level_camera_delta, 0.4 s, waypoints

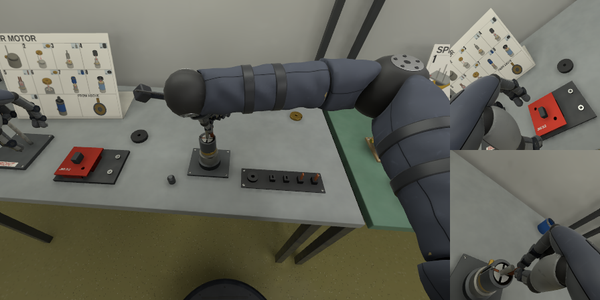R -37 363 390, 6 99 9, 22 -11 97, 0, tips 15 38 125, 17 51 125, 6 45 63, -10 43 56, -22 42 51. L -432 307 306, 1 100 0, 1 0 -100, 56, tips 15 -11 124, 24 -82 126, 7 -82 125, -10 -41 66, -21 -39 59. Base. Head 0 50. Camera 529, 0 76 64, 100 0 0

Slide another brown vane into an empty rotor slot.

R500506500500500500500t502513495i501492497m500500500r500500500l500500500 L500500500500500500500t500500500i500500500m500500500r500500499l500500500 B500500500
